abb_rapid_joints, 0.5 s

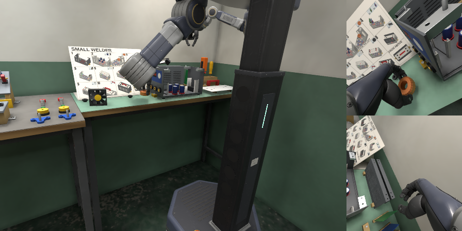R joints 53 93 -70 87 90 -68 -3, 569 -197 1135, 10 1 -99, 79 60 9, 16, tips 15 31 124, 23 63 125, 6 62 126, -10 40 66, -22 39 60. L joints 96 48 -115 124 21 -66 37, 390 242 868, 0 0 -100, -100 0 0, 47, tips 16 -17 124, 24 -79 125, 6 -78 125, -10 -40 59, -22 -40 53. Torso joints 601. Base. Camera -550 689 1104, 78 -53 -34, -55 -83 5
T_ROB_R: MoveAbsJ [52.6,92.6,-69.5,87.3,90.5,-68.3,-2.6], vmax, fine, tool0;
T_ROB_R: g_MoveTo 16.0;
T_ROB_R: Set_thumb [14.7,31.3,124.4];
T_ROB_R: Set_index [23.4,62.7,125.4];
T_ROB_R: Set_middle [6.1,61.9,125.6];
T_ROB_R: Set_ring [-9.8,40.0,65.9];
T_ROB_R: Set_little [-21.7,39.2,59.7];
T_ROB_L: MoveAbsJ [96.2,47.9,-114.6,123.7,21.2,-66.2,37.3], vmax, fine, tool0;
T_ROB_L: g_MoveTo 46.6;
T_ROB_L: Set_thumb [15.8,-16.9,124.1];
T_ROB_L: Set_index [23.7,-78.8,125.3];
T_ROB_L: Set_middle [6.1,-78.2,125.1];
T_ROB_L: Set_ring [-9.8,-40.0,58.6];
T_ROB_L: Set_little [-21.6,-40.5,53.1];
Set_torso [601.4];
Set_base [0.0,0.0,0.0];

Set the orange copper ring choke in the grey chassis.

T_ROB_R: MoveAbsJ [47.1,87.9,-65.2,65.1,102.5,-76.6,-44.1], vmax, fine, tool0;
T_ROB_R: g_MoveTo 15.8;
T_ROB_R: Set_thumb [14.7,31.0,124.5];
T_ROB_R: Set_index [23.6,62.1,126.1];
T_ROB_R: Set_middle [6.1,62.1,125.6];
T_ROB_R: Set_ring [-9.8,40.0,65.7];
T_ROB_R: Set_little [-21.1,39.2,60.0];
T_ROB_L: MoveAbsJ [79.9,58.1,-86.3,133.1,41.4,-86.9,42.2], vmax, fine, tool0;
T_ROB_L: g_MoveTo 32.1;
T_ROB_L: Set_thumb [17.1,-33.9,121.0];
T_ROB_L: Set_index [22.8,-70.2,124.3];
T_ROB_L: Set_middle [6.0,-68.8,123.1];
T_ROB_L: Set_ring [-9.9,-40.8,56.9];
T_ROB_L: Set_little [-21.7,-41.9,50.4];
